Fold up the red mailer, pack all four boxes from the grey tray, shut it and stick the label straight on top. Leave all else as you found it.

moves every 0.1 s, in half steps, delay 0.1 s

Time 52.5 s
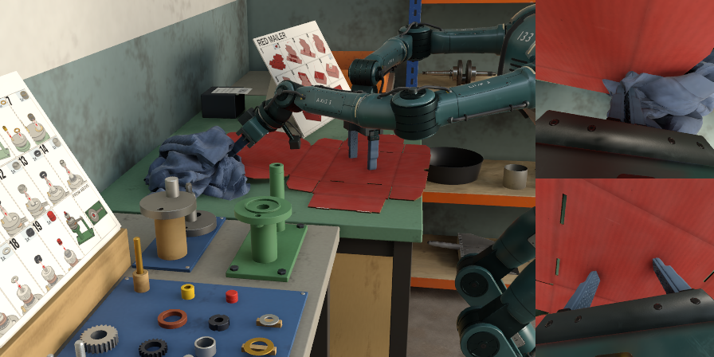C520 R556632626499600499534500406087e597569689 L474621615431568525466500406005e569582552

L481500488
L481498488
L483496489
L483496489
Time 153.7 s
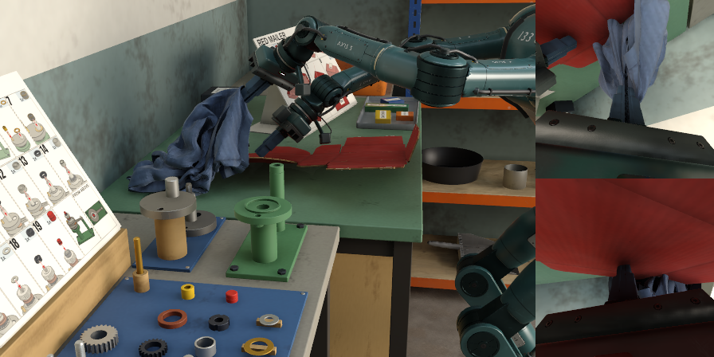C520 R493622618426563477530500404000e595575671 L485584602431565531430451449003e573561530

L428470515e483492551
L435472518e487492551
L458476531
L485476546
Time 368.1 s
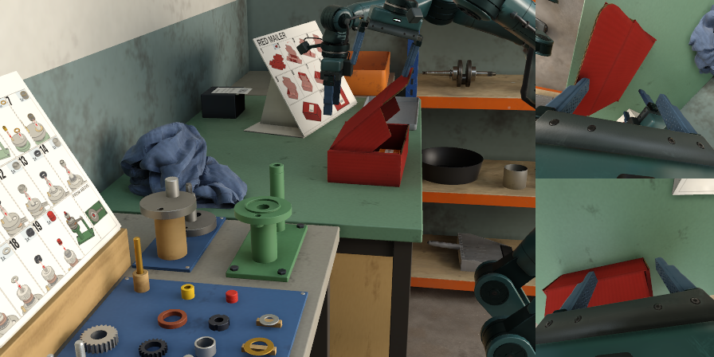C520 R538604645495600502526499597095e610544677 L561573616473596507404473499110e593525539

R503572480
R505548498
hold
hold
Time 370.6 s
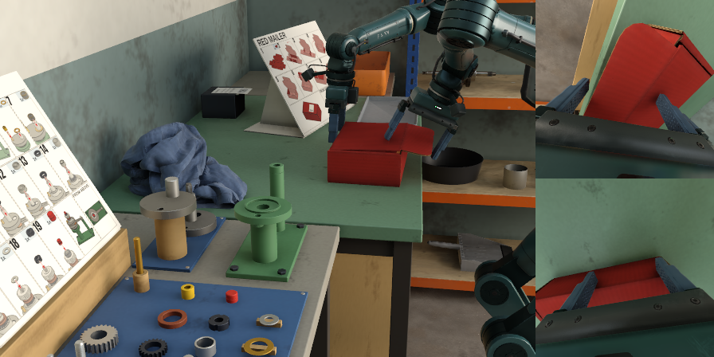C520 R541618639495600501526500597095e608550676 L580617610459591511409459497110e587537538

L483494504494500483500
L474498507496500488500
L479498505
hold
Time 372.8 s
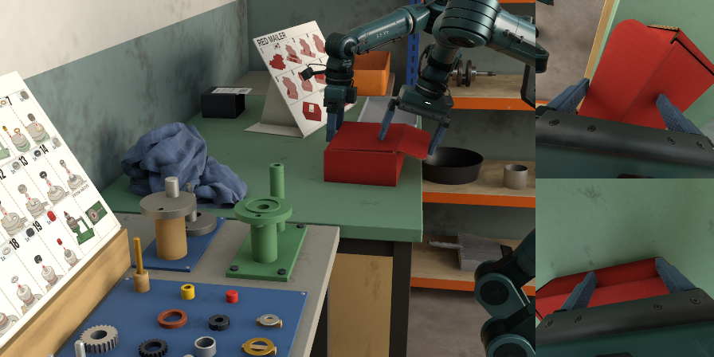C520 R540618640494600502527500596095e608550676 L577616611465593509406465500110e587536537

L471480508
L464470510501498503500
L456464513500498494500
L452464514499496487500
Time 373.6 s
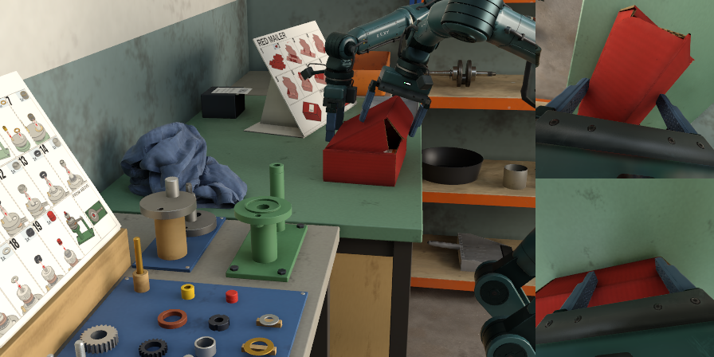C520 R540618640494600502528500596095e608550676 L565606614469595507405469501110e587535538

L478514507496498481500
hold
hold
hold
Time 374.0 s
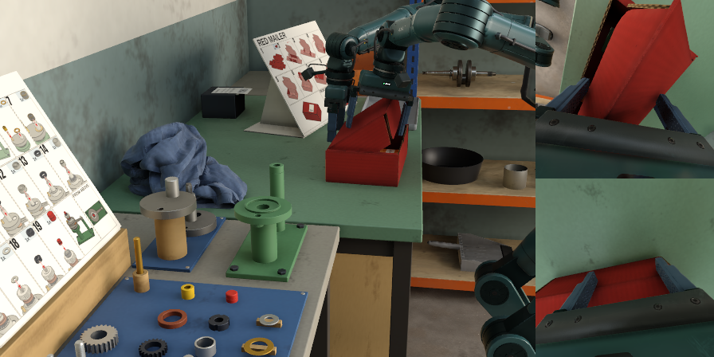C520 R541618640494600501527500596095e608550676 L559608616481598504402481500110e585538542

hold
R503502497498498493500 L503500499504498512500
R503502497496498488500 L506494496509498527495
R501500498497498486500 L513490494511500538497
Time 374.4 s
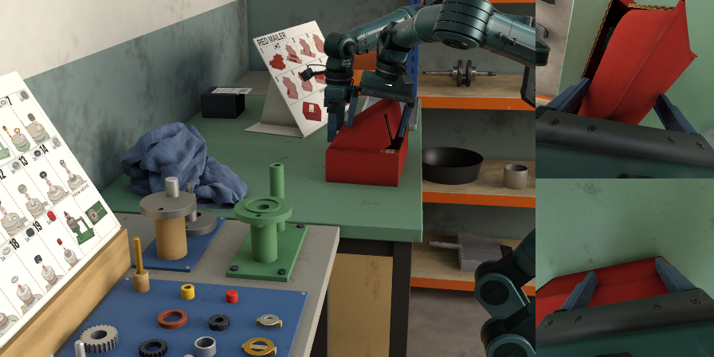C520 R541618640498600500527500596095e608550675 L560608616475597506403475499110e586538541

R501500498497498486500 L517492494510500536481
L521504495500500500500
L521518495488498459472
L523524496486498441500e484530520
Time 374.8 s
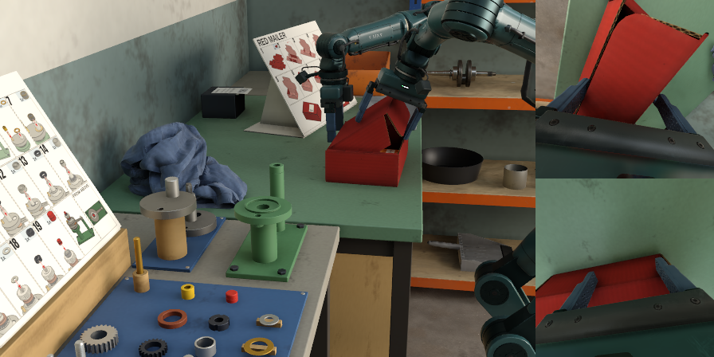C520 R541618639505600498526500596095e606554671 L563607615465593509406465499110e588534538

L531540492486498435490
L542560490486498430490
L551574489488496425500
L554580488491496428510
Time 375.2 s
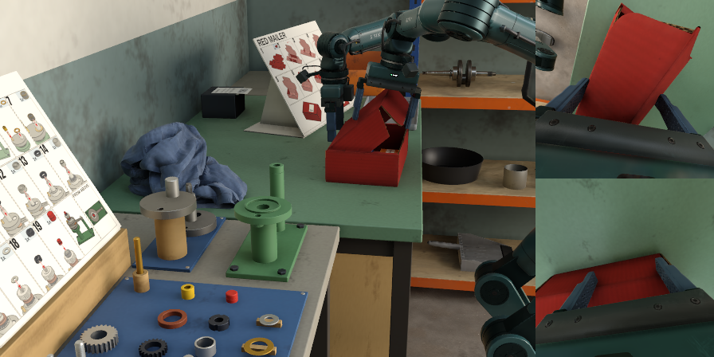C520 R541618639504600499527500596095e606554671 L563604614480598499402480502110e587534542

R496504500500500500500 L496502500503500499500
L475486503
R497498501500500500500
hold
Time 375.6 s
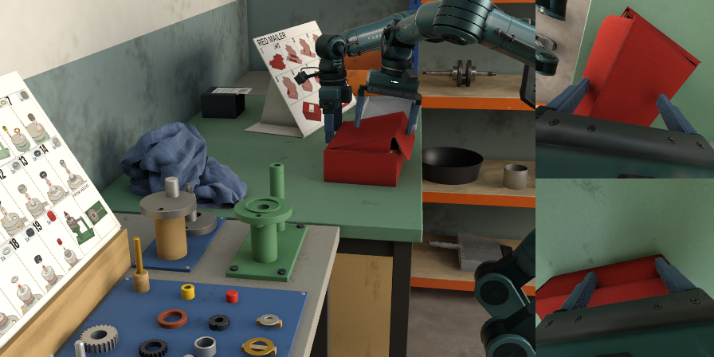C520 R540618640504600499527500596095e606554671 L562604614476597499403476504110e586536543

hold
hold
hold
hold
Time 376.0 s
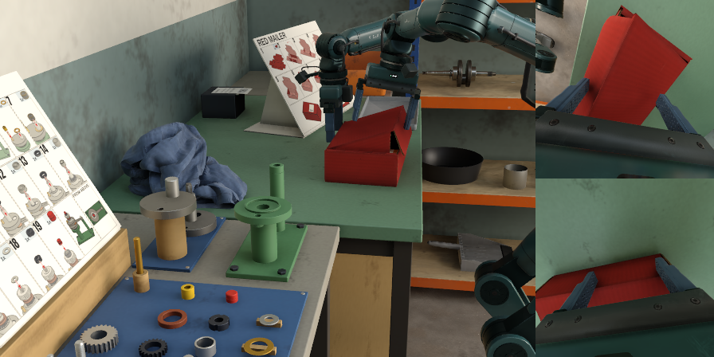C520 R540618639504600498527500596095e606554671 L563604614480598499402480503110e587535542

hold
L494490504505498498500
L491480507511498498500
L489476507511498498500
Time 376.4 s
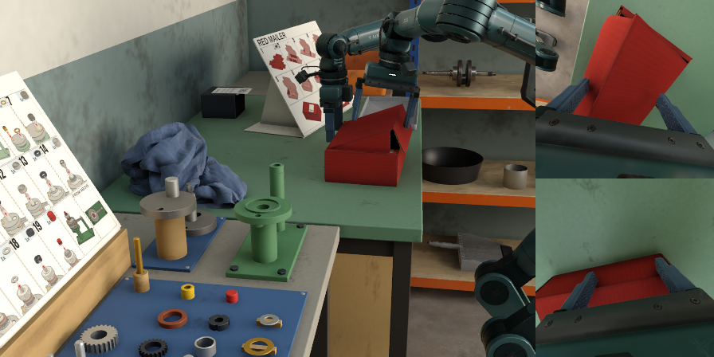C520 R540618640504600498527500596095e606554671 L562603614482598501402482502110e587535542

L487478506509498499500
L485480507
L482484508
L482490508
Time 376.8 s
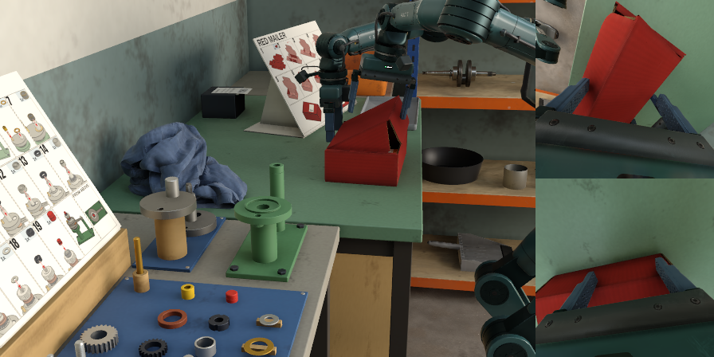C520 R540618640504600499527500596095e606554671 L560598615484598506401484500110e587535539

L482498508
hold
L492502505
hold
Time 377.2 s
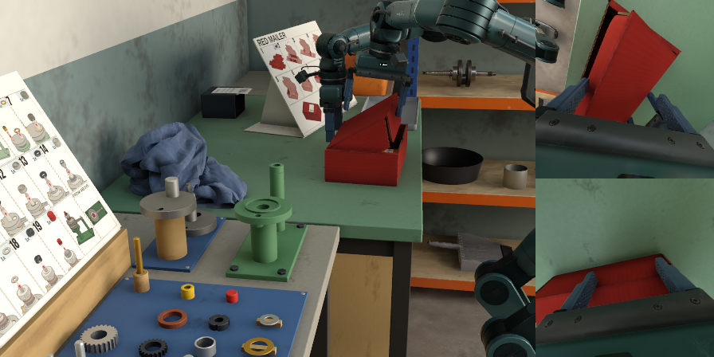C520 R540618640504600499527500596095e606554671 L558597616484599506401484501110e587535541

hold
hold
L499512502502498501500
L504522501e498502499
L506530502501498498500e497504501
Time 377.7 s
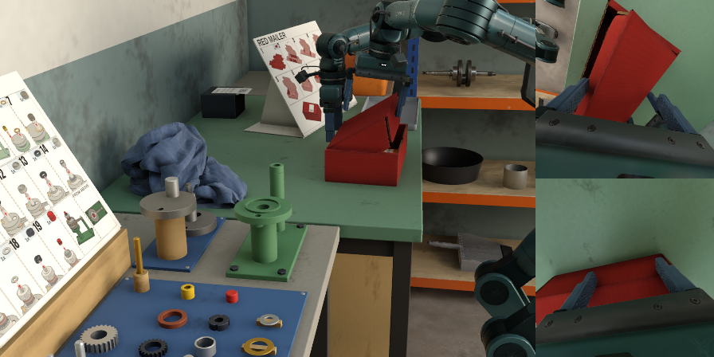C520 R540618640504600499527500596095e606554671 L558598616484599506401484501110e586536541

L506530502499500497500
L506530502500500496500
L504530501500498496500
L504530501500498496500
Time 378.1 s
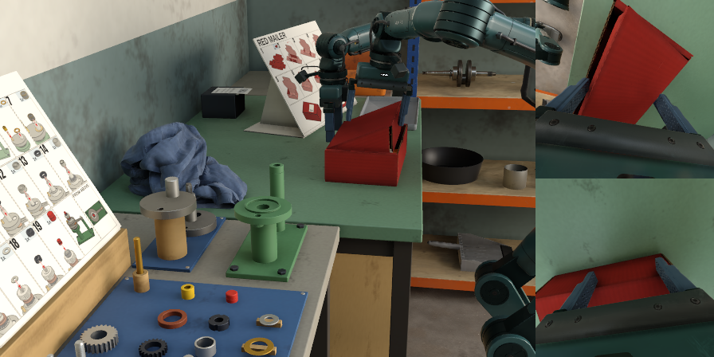C520 R540618640504600499527500596095e606554671 L560604616488599505401488501110e585538541

L504528501500498496500
L504516501
L501506503
hold
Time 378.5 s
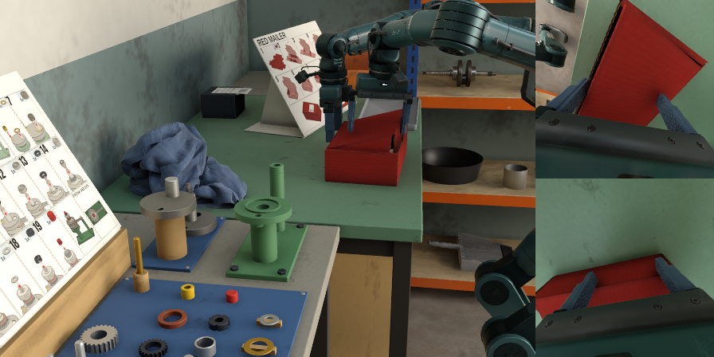C520 R540618640504600499527500596095e606554671 L561609615492600504400492501110e584540541

L497502503
L499502502500500500500
L515500501500498496500
L533498498497498490500
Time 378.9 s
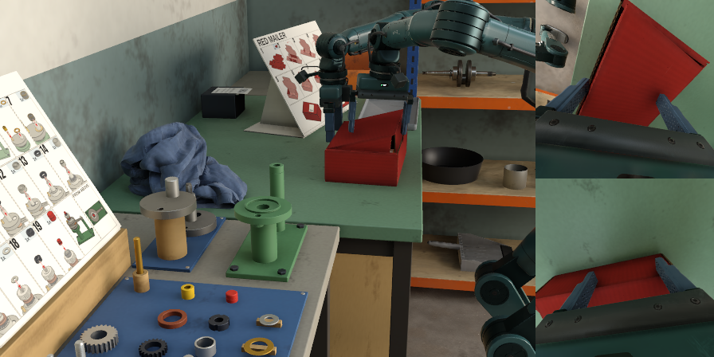C520 R540618640504600499527500596095e606554671 L561609615493600504400493501110e584541541

L543494493497500490500
L543492488497500490500e505488491
L529504492495500485500
L517518496493500478500
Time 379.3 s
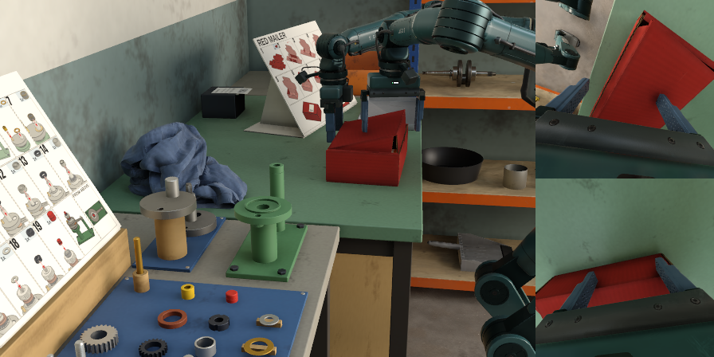C520 R541618639504600498527500596095e606554671 L570608614502600501400502500110e585540541

L509526499494500476500
L506524500495500479500
L504516500497502486500
hold
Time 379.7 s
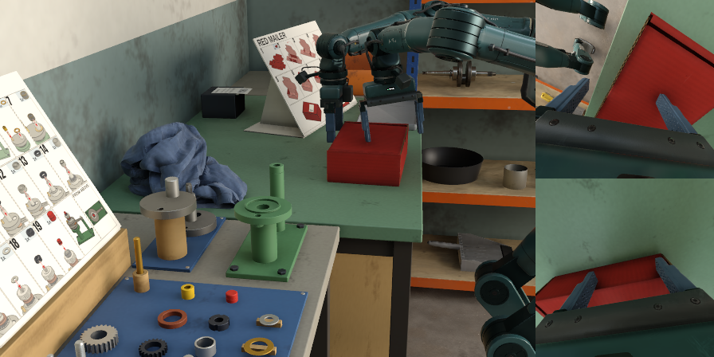C520 R541618639504600498527500596095e606554671 L571612613514599498401514500110e583544543

hold
R493464506 L502476501
R488426515 L498442495500500496500
R490408522502498501500 L487428478500494500500e514466480
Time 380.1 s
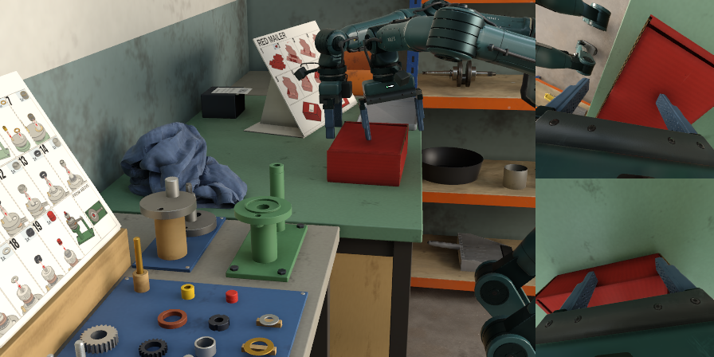C520 R539613640504600499527500596095e606553671 L571608613515599497401515500110e583544543

R495420530504496501500 L479442454499490502460e515470461
R503442561511488504500 L467458423499482504460e517482434
R513466595519478507500 L457468398500476504460e522488414
R522482617525472507500 L452472390500474506460e528494410
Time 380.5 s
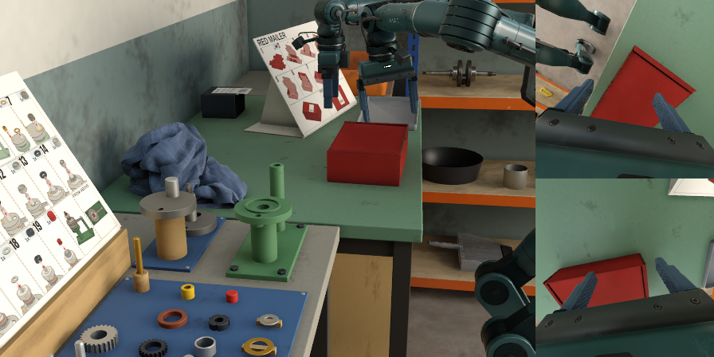C520 R539598651502600505520495598095e608545672 L565597601514599499401513490092e586538535

R526486630528470511500 L451474387497476507460e531498418
R527490632528468511500 L451476387497476507460e532500427
R526490634529468509500 L451472387499474508466e533504429
R527488632529468509500 L451472387500474506500e532506437
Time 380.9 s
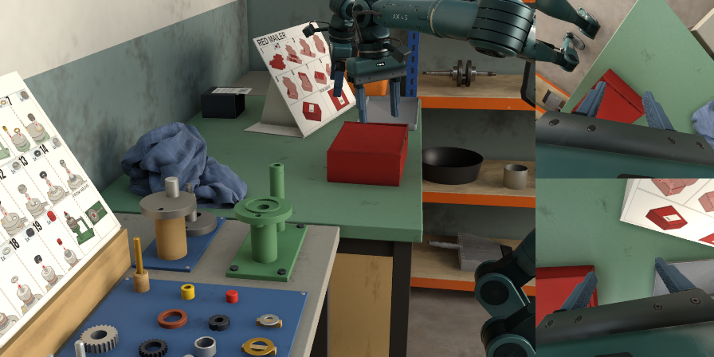C520 R544595679491597524498476597095e617537691 L555591576508600500405508471056e593537516

R528488630528468511500 L456476396498476506500e529506451
R529490633528468511500e569500582 L473486436499484504500e517502472
R528490630528470511500e572514581 L491496479
R527490632528470511500e575528580 L498500499
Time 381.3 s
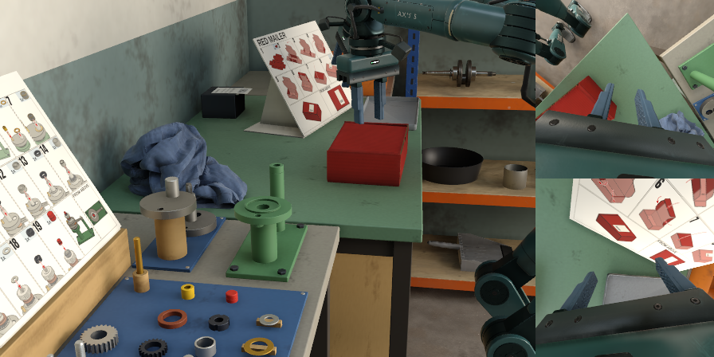C520 R550593707475589539478455587095e632534709 L548587558505600501410505458036e599538506

R527490632529468509500e581534574
R527490632529468509500e585544569
R527488632528468511500e586548560
R527490632528470511500e588544550
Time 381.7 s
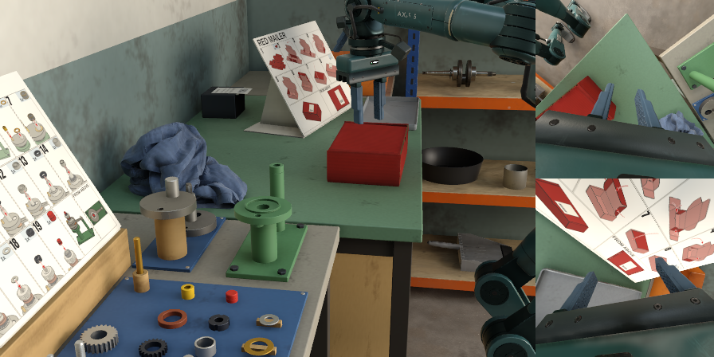C520 R556591736458577549464437568095e649541726 L548587558505600501409505458036e599539506

R529490633528468511500e587548542
R527490632528468511500e582554533
R528490635530468511500
R528488635530468511500
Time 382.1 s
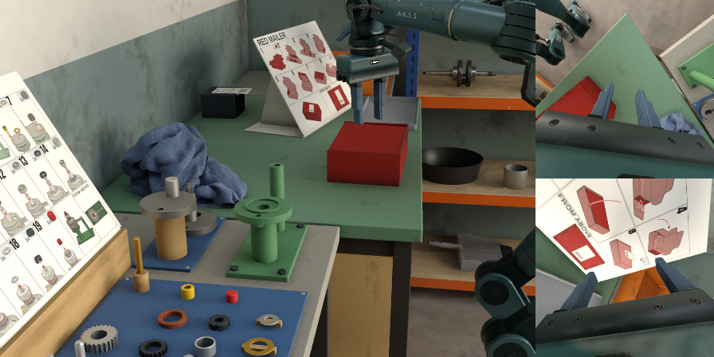C520 R561588764440562551456422544095e667551735 L548587558505600501409505458036e599538506

R528490624527470508500
R516492577517482506500
R505496526
hold
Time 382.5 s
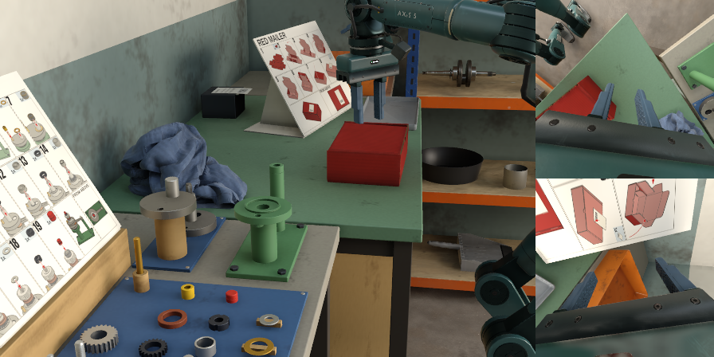C520 R565587785428550548455414523095e677558737 L548587558505600501409505458036e599538506

hold
R500500500500500500500
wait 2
L497500501
hold
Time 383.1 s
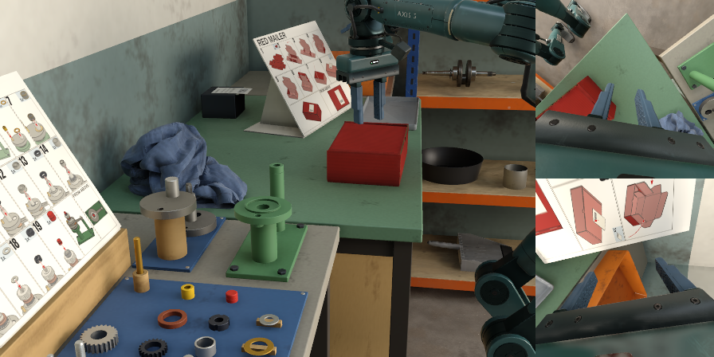C520 R565587785428550548455414523095e677558737 L548587558505600501409505458036e599538506

hold
hold
R479514511
R458528525
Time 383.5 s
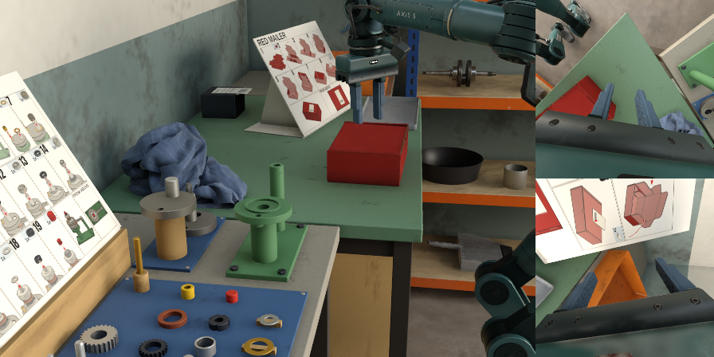C520 R565587785428550548455414523095e677558737 L547587558505600501409505458036e599538506

R449536532 L500500500
R451534533
R452534531
R453532529
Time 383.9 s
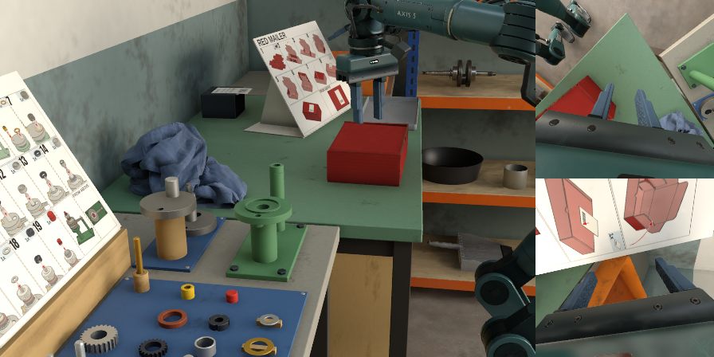C520 R554594792428550548455414523095e664557735 L548586558505600501409505458036e599538506

R464524516
R474514501
R485504490e481492493
R489500485e493488495
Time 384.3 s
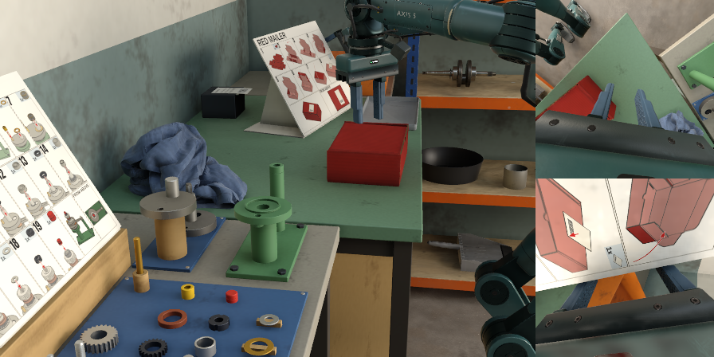C520 R547599794428550548455414523095e652560732 L548586558505600501409505458036e599538506

R488498481
R490500481
R494500487
hold
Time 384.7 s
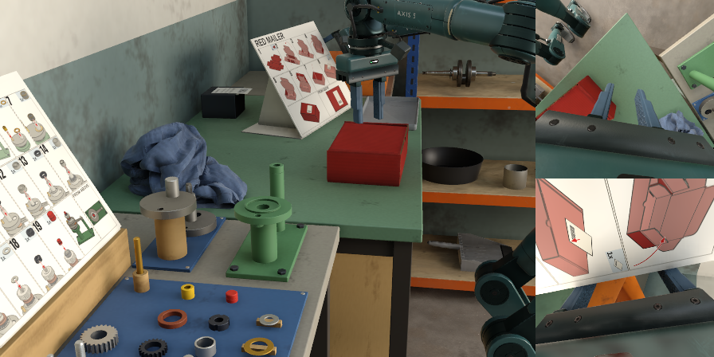C520 R545598791428550548455414523095e651558731 L548586558505600501409505458036e599538506

hold
hold
R492502486
R483502470e496500499
R475500454e492504499
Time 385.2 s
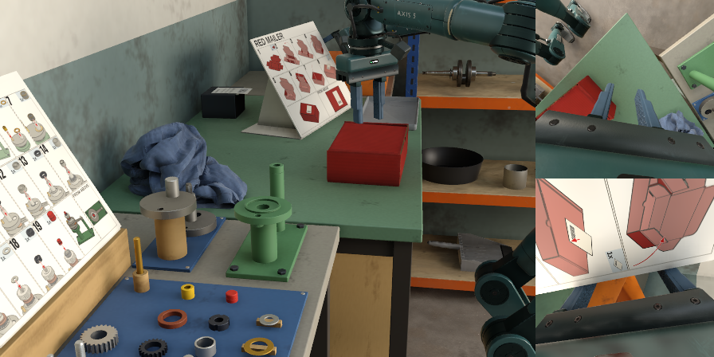C520 R545598789428550548455414523095e651558731 L548586558505600501409505458036e599538506

R471500446e489498496
R469500441
R467500440
R467500440
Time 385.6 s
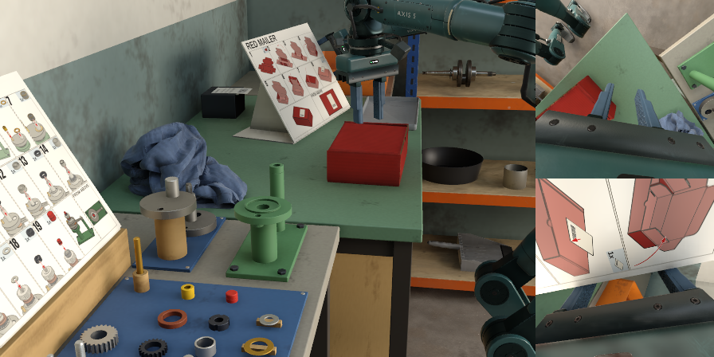C520 R539599778428550548455414523095e649557730 L548587558505600501409505458036e599538506

R468500439
R468500439
R467500440
R467500440
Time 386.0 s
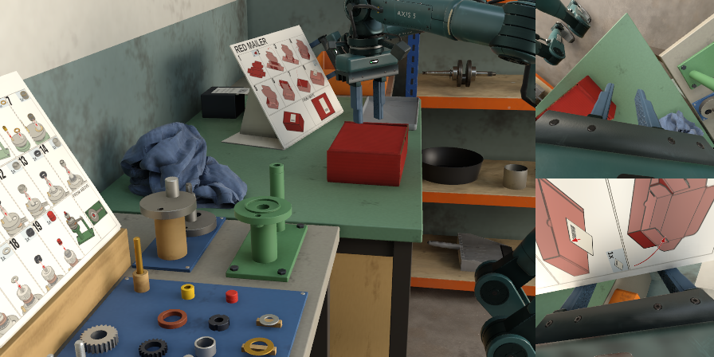C520 R532599765428550548455414523095e645557728 L548586558505600501409505458036e599538506

R468500439
R468500439
R469500441e468492477
R469502441
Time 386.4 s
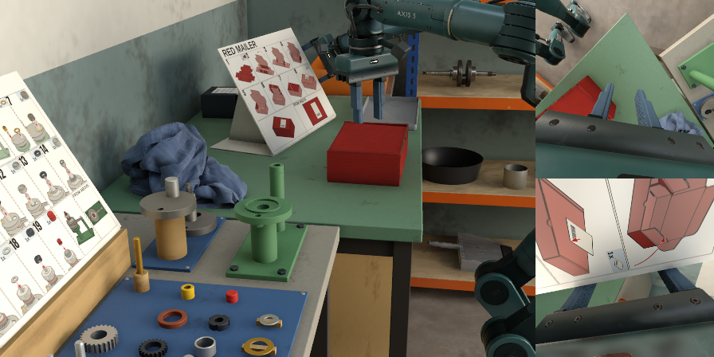C520 R525599752428550548455414523095e639556724 L548586558505600501409505458036e599538506

R470500444
R473500451
R482500463
R489500479
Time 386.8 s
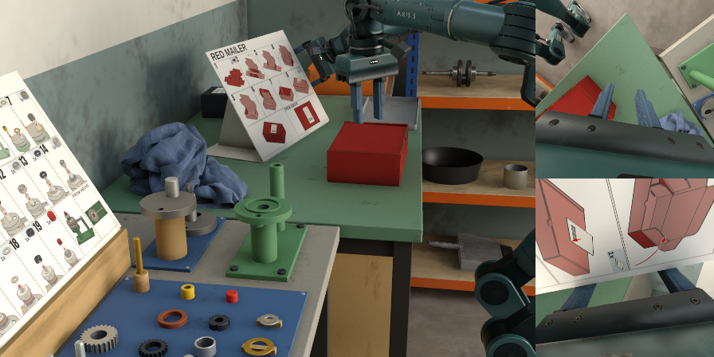C520 R519599741428550548455414523095e632556719 L548586558505600501409505458036e599538506

hold
hold
hold
R495500485
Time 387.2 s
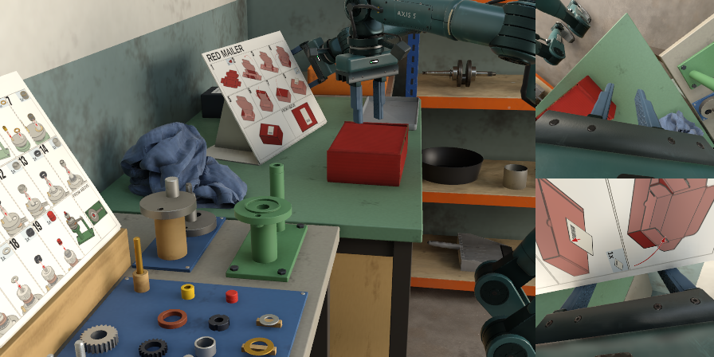C520 R518599738428550548455414523095e631556718 L548586558505600501409505458036e599538506

R486500469502500501500
R477500455
R473500451
R473500451
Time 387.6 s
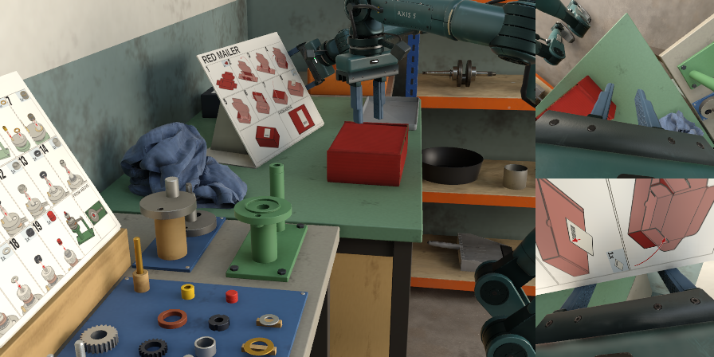C520 R514599731428550549455413523095e628556715 L548586558505600501409505458036e599538506

R475500452
R479500460
R483500470
R491500484
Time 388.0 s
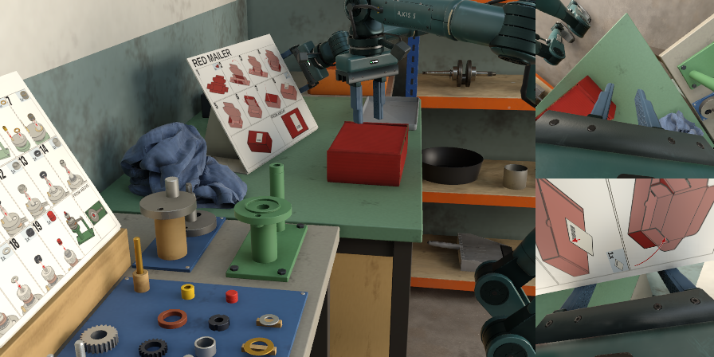C520 R509599721428550549455413523095e621557708 L548586558505600501409505458036e599538506

hold
hold
R524494522
R546490547499498497500e544478547
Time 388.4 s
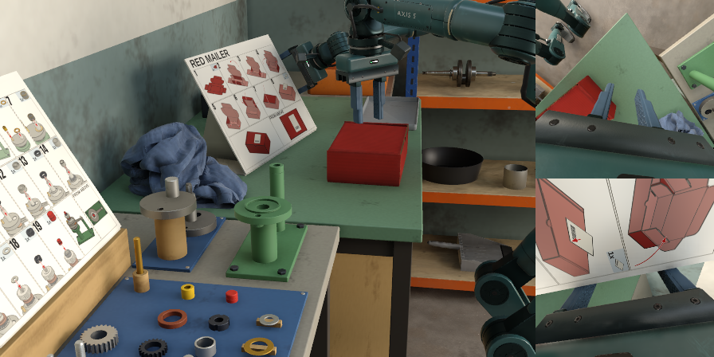C520 R509599721428550548455413522095e621557707 L548587558505600501409505458036e599538506

R561488566496498494500
R562492568493496491460
R570496576490494488460
R575498580487492484460
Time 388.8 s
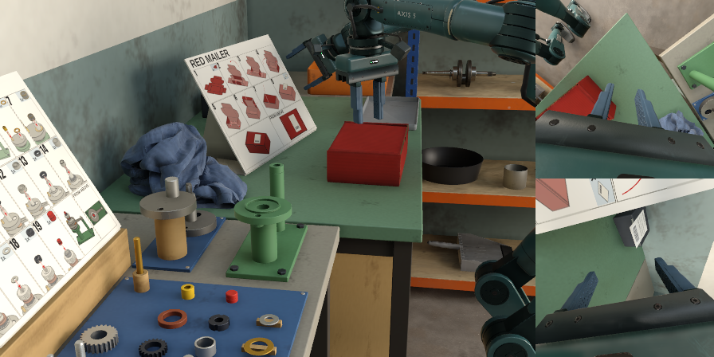C520 R524597737430556544449418525085e636552722 L548587558505600501409505458036e599538506

R576498582485492484460
R576498582486492482460
R576498582486490482463
R572498576487490484500
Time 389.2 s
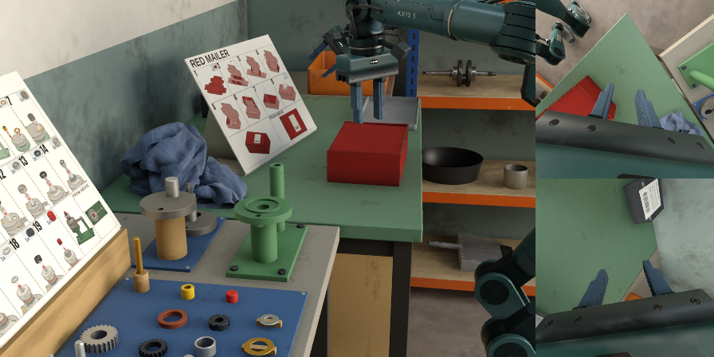C520 R539596752435568534439427529053e648552729 L548587558505600501409505458036e599538506

R544500547493494491500
R515500516498498495500
R500500500
hold
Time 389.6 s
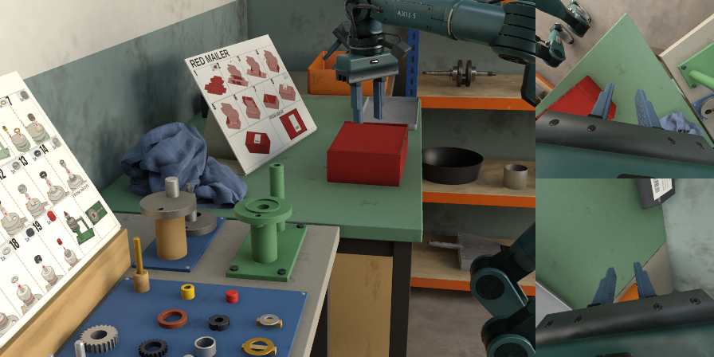C520 R546596761438573528433432530030e655554732 L548587558505600501409505458036e599538506

hold
B502496504
B506490510
B511483518
B515476524
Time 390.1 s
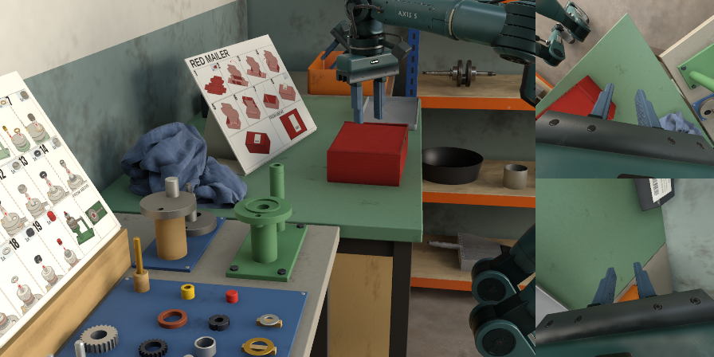C520 R544595761438573528433432529030e652554733 L548586558505600501410505457036e600538507

B517471529
B519468533
B520468534
B520468534
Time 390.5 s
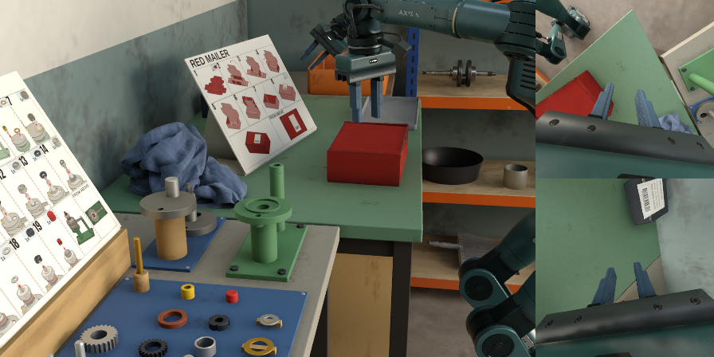C520 R526596762436573523431432524030e637554743 L547586560505600501414505449036e603538513

B519470532
B516473528
B513478523
B509484516
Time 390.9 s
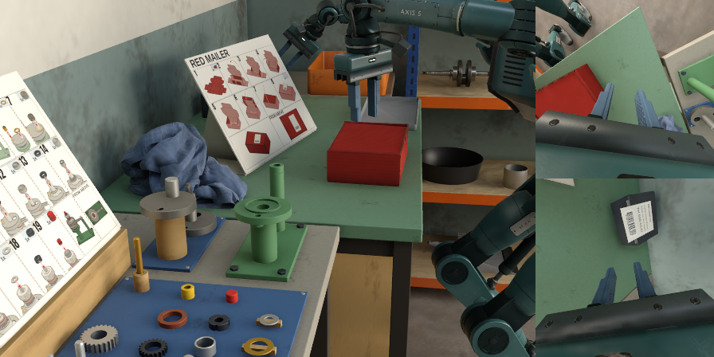C520 R506596761434573516429432517030e618554753 L546586562504600502419505441036e607538520

B505491509
hold
hold
hold
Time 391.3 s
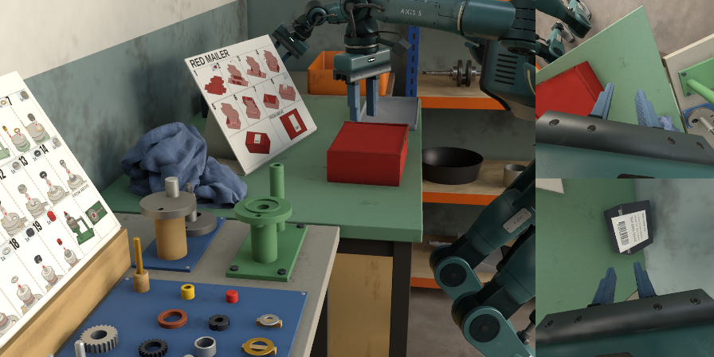C520 R499596760434573514428432515030e611554756 L546586563504600502421505439036e608538523

hold
hold
R487518489502500507500
R475538480503500516500
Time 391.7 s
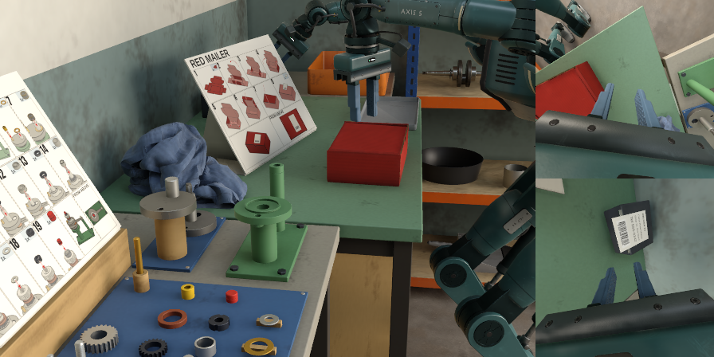C520 R499596760433573514429431515030e612554756 L546586563504600502421505439036e608538523

R469548473504500519500
R471546476504500519500
R471542476504500519500
R472542477504500519500
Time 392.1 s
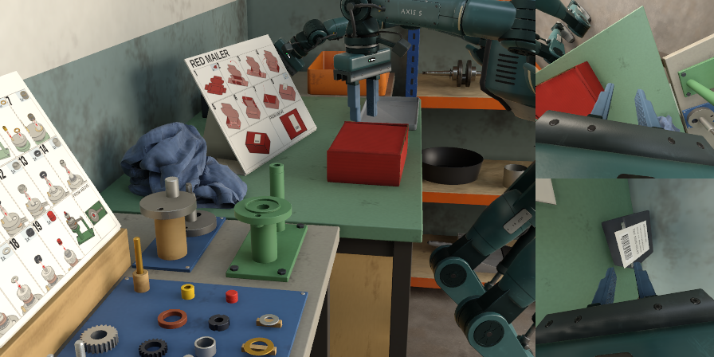C520 R493606754424563516438422513030e609558755 L546586563504600502421505439036e608538523

R482526485
R494510493500498504500
R500498500
R502500501500500500500
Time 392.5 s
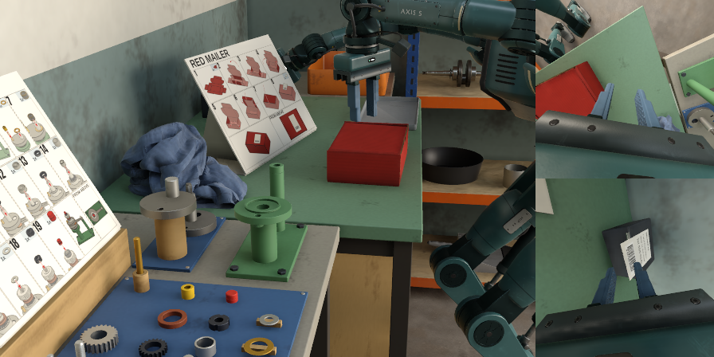C520 R490611752420557516444418512030e607561753 L546586563504600502421505439036e608538523

hold
hold
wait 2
R481506504
R466510506
